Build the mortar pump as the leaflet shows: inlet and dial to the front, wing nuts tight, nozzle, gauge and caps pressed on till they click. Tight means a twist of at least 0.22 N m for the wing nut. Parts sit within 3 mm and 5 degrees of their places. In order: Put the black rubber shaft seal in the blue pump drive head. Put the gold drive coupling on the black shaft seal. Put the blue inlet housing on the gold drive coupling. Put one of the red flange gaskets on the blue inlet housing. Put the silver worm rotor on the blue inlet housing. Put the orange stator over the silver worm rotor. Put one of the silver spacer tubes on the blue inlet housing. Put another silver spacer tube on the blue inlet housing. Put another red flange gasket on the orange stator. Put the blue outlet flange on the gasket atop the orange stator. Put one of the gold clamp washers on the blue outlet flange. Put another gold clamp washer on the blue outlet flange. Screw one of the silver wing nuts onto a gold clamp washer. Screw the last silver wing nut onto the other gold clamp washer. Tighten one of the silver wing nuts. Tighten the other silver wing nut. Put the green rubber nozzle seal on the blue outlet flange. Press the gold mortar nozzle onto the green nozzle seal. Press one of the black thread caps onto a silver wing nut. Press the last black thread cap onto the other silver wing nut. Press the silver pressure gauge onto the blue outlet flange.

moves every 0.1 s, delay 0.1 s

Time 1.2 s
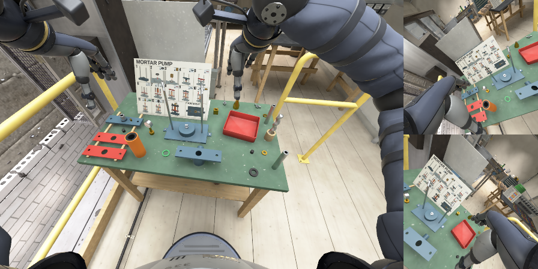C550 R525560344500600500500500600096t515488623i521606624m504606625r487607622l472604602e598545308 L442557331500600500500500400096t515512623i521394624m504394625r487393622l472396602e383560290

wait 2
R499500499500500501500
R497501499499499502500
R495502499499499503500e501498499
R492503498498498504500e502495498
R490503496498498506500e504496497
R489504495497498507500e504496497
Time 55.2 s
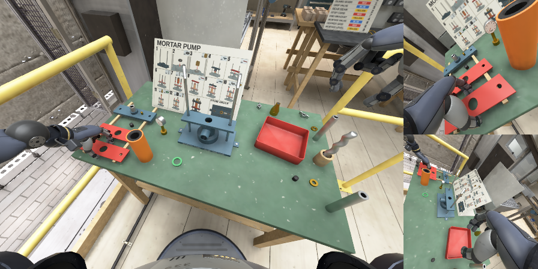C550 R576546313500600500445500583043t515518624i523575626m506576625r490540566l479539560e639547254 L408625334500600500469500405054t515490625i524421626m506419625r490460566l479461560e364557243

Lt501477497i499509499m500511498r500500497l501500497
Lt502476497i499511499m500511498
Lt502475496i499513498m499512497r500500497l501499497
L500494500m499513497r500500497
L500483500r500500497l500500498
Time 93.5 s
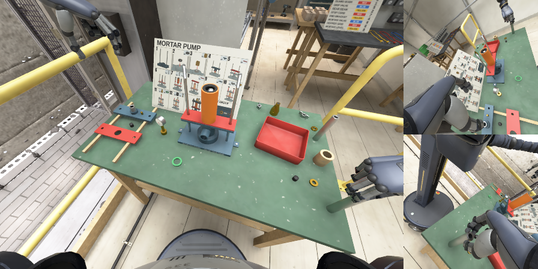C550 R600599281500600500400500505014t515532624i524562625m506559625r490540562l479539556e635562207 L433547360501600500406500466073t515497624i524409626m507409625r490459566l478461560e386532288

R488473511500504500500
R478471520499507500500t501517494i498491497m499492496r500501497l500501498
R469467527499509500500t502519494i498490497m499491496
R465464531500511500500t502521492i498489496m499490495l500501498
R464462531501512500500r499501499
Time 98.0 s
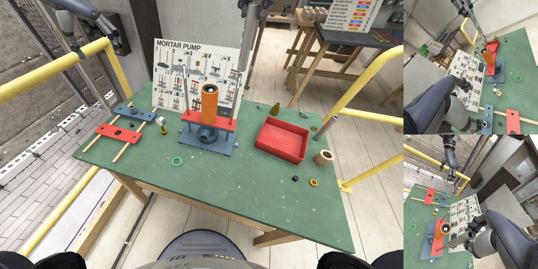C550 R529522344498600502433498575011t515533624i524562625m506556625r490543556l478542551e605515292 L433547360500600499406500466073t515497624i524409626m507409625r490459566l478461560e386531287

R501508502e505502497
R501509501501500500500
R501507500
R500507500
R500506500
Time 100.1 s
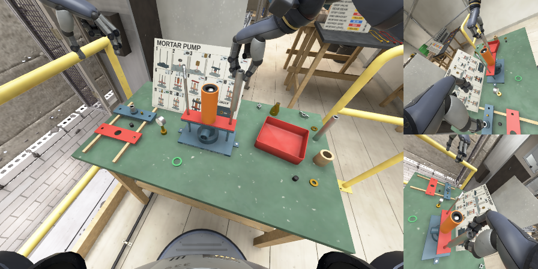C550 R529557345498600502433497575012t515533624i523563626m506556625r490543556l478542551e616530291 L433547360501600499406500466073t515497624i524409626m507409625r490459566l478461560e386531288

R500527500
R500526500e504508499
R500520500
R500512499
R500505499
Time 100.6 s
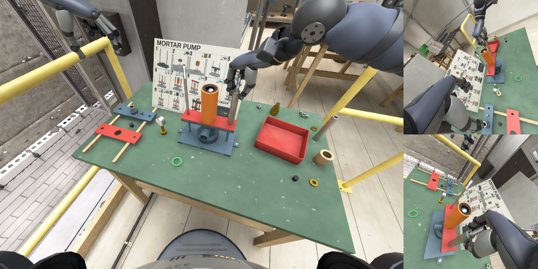C550 R529571345498600502433497574012t515533624i523563626m506556625r490543556l478542551e618535291 L433547360500600500406500466073t515497624i524409626m507409625r490459566l478461560e386531288

hold
R500500500
hold
Rt503515495i499488496m500498499
Rt501505499i500496499m500499500
R500499500t500499500i500501500m500501500
Rt500498500i499502500m500502500
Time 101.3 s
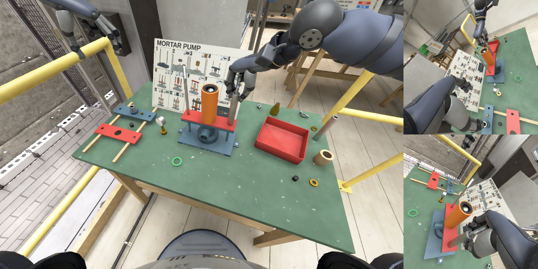C550 R529572345498600502433497574012t515533624i524563626m506556625r490543556l478542551e618536291 L433547360501600499406500466073t515497624i524409626m507409625r490459566l478461560e386531288

R500497500t500497500i499503500m500504500
R500488500t500496500i499504500m500505500
R500478499t500490500i500510500m500514500r500500503l500500503
R499464499t500492500i501507500r500499504l500499503
R500454500r500498507l501498506e492479499
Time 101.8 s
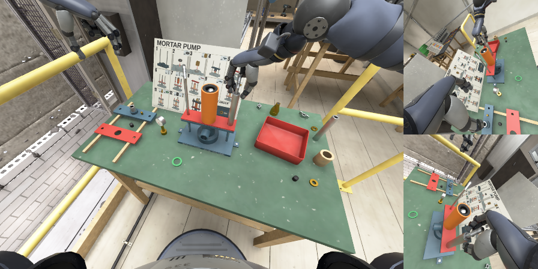C550 R529568345498600502433497575022t515528624i523568626m506562625r490543556l478542551e617534291 L433547360500600499406500466073t515497624i524409626m507409625r490459566l478461560e386531288

R502458500500501500500r500499504l500499503
R505469500500502500500t500499500r500501503l500500503
R516487501500505500500r500500502l500500502
R529503501500509500500
R542514501500513499500r500500502
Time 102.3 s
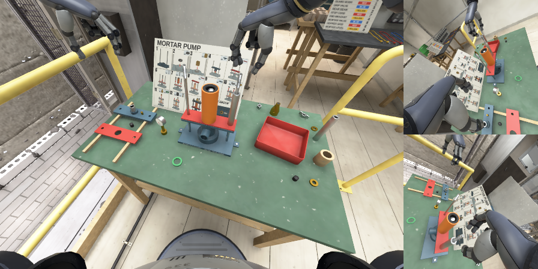C550 R531549345498600502435497576037t515521624i524574626m506573625r490541563l478540557e616527289 L433547360501600500406500466073t515497624i524409626m507409625r490459566l478461560e386531288

R550520502500516499500r500500502l501500501
R553522502499517500500e526516471
R553523502499517500500r500499501e523515470
R553522501500517499500l500499501
R553522501500517499500
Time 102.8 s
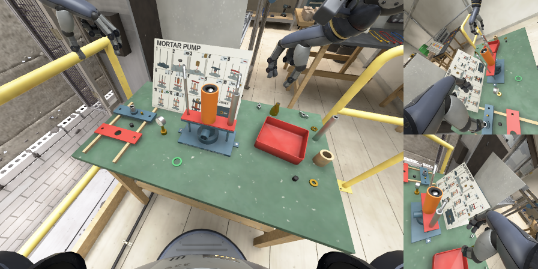C550 R559559346498600502461497592038t515521624i524574626m506573625r490541566l479540559e629536275 L433547360501600500406500466073t515497624i524409626m507409625r490459566l478461560e386531288

R553522502499517499500
R552523502499517499500
R552523502499518500500
R553522502500517500500
R553522502500517499500
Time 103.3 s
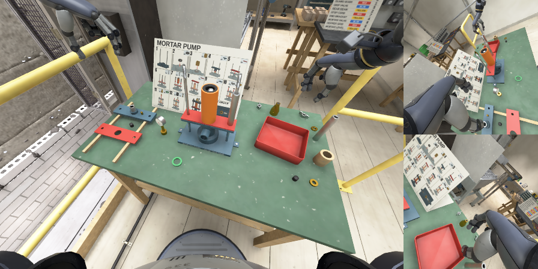C550 R588572347499600501494499600038t515521624i524574626m506573625r490540566l478539560e637546260 L433547360501600499406500466073t515497624i524409626m507409625r490459566l478461560e386531288

R553522502499517499500
R549521502499516500500
R545519502500515500500
R534514501500511499500
R522509500500507499500
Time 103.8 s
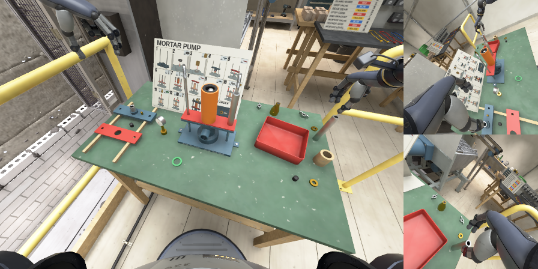C550 R616584348499600500525500597038t515521624i524574626m506573625r490540566l478539560e640552250 L433547360501600500406500466073t515497624i524409626m507409625r490459566l478461560e386531288

R510505500
hold
hold
R499499500500501500500
hold
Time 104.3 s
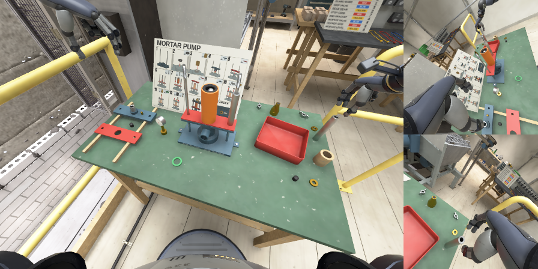C550 R622586348500600500531500595038t515521624i524574626m506573625r490540566l478539560e640552249 L433547360501600500406500466073t515497624i524409626m507409625r490459566l478461560e386531288

hold
hold
hold
R500510500500499500500
R501521500
R501524500
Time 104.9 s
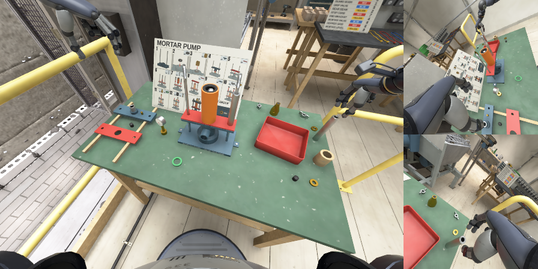C550 R622589348500600500531500595038t515521624i524574626m506573625r490540566l478539560e640553249 L433547360501600500406500466073t515497624i524409626m507409625r490459566l478461560e386531288

R500521500
R500517500
R500512500
R500506499
hold
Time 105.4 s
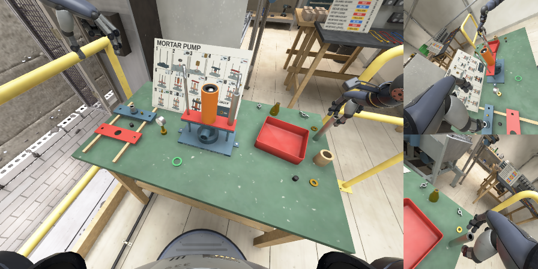C550 R622599348500600500531500595038t515521624i524574626m506573625r490540566l478539560e641554248 L433547360501600500406500466073t515497624i524409626m507409625r490459566l478461560e386531288

hold
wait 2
Rt500504500i500494499m500496500
Rt500505500i500493499m500495500
Ri500494500m500495500
Rt500504500i500496500m500495500
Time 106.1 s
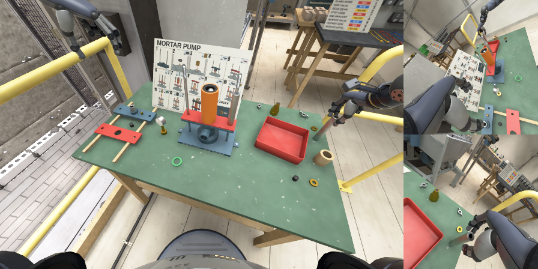C550 R622599348500600500531500595029t515525624i524568625m506569625r490540566l478539560e641554248 L433547360501600500406500466073t515497624i524409626m507409625r490459566l478461560e386531288

Rt500504500i500496500m500495500
Rt500504500i500495500m500495500
Rt500504500i500495500m500495500
Rt500504500i500495500m500495500
Rt500499500i500495500m500495500
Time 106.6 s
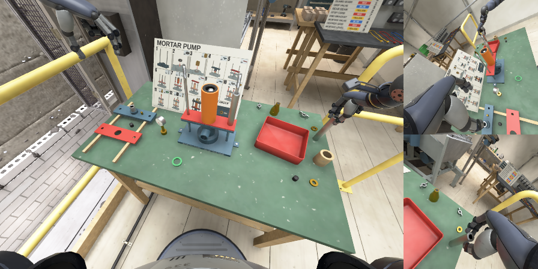C550 R622599348500600500531500595018t515529624i524562625m506562625r490540566l478539560e641554248 L433547360501600500406500466073t515497624i524409626m507409625r490459566l478461560e386531288

Rt500505499i499498499m500498499l501500499
Rt501514496i499496498m500496497r500500497l501501498
Rt502523493i498493497m500494496l501500497
Rt502522493i498491497m500491496r500500497l501500497
Ri498489496m499490496r500500497
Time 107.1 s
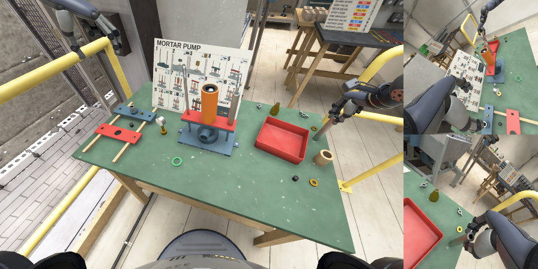C550 R622599348500600500531500595014t515532624i524561625m506560625r490540564l479539557e640554248 L433547360500600499406500466073t515497624i524409626m507409625r490459566l478461560e386531288

Rr500500497l501500497
Rr500500497
Rt502520493r500500497l500500498
R500498500r500501497l500500498
R499489500
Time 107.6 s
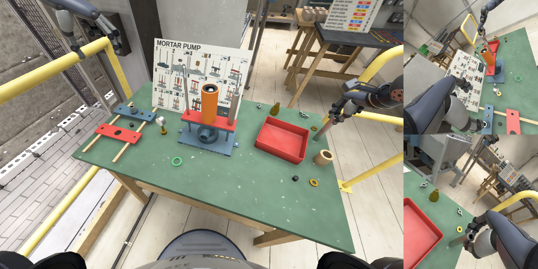C550 R622599348500600500531500595013t515532624i523560625m505560625r490540559l479539554e641554248 L433547360501600499406500466073t515497624i524409626m507409625r490459566l478461560e386531288

R496478500500499500500
R486472501500497500500r500501498l500501499e498492505
R475470502500494500500e497490511
R467470502500492500500e497490513
R463471502500492500500r500501499l500501499
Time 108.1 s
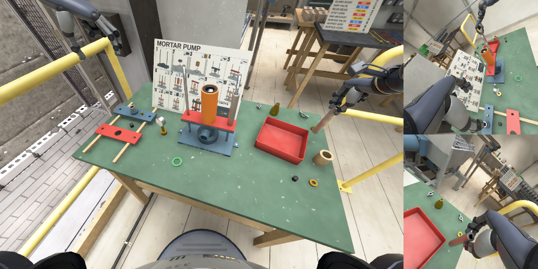C550 R614586349500600500525500597013t515532624i523560625m505560625r490541557l479540552e640551251 L433547360500600500406500466073t515497624i524409626m507409625r490459566l478461560e386531288

R457469503500491500500
R453468503499489500500
R451468503500488500500
R450469503500489500500
R451469503500489501500e485478527
